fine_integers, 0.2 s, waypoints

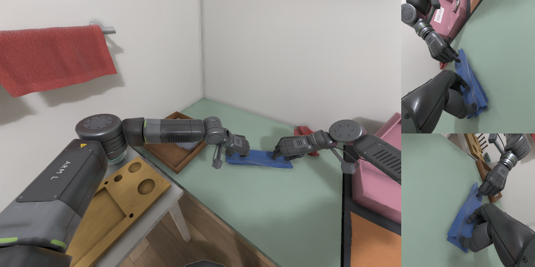R 582 -231 797, 30 4 -95, -10 100 2, 21, tips 15 22 124, 15 72 125, 7 43 74, -10 40 66, -21 39 60. L 567 -45 797, 37 3 -93, -9 100 0, 21, tips 15 -21 124, 15 -72 125, 7 -43 74, -10 -40 66, -22 -39 60. Base. Head 12 32. Camera 170 17 1263, 73 17 -66, 20 -98 -4
58239,-23114,79702,-1329,28323,441,2110,1456,2166,12420,1499,7213,12540,654,4339,7423,-989,3999,6607,-2100,3871,5969,56720,-4487,79703,-1314,27574,233,2123,1512,-2138,12417,1479,-7210,12508,667,-4313,7369,-1013,-4031,6612,-2151,-3942,5992,0,0,0,2021,5502

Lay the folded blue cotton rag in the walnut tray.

58256,-23115,79506,-1341,28346,475,2068,1503,2149,12409,1471,7241,12485,571,4297,7394,-998,4062,6525,-2071,3863,5976,56701,-4439,79596,-1315,27580,235,2106,1516,-2095,12385,1466,-7184,12502,664,-4337,7312,-1020,-4066,6531,-2128,-3934,5926,4,8,0,2019,5500
